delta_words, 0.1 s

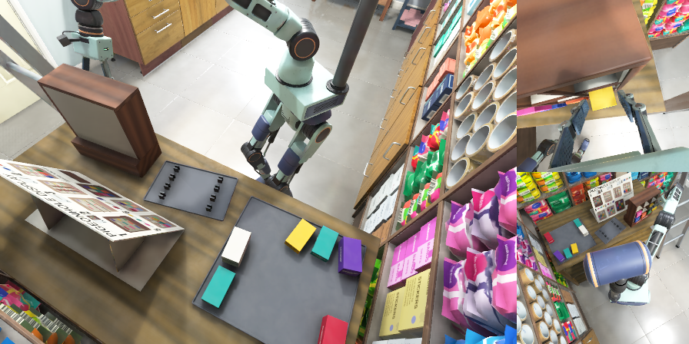R -500 619 739, -13 93 -35, -93 0 36, 67. Base. Camera 1656, 6 82 57, 100 -7 0

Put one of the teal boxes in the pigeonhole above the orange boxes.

R right 14 up 31 away 12 tipaway 0 B500500500
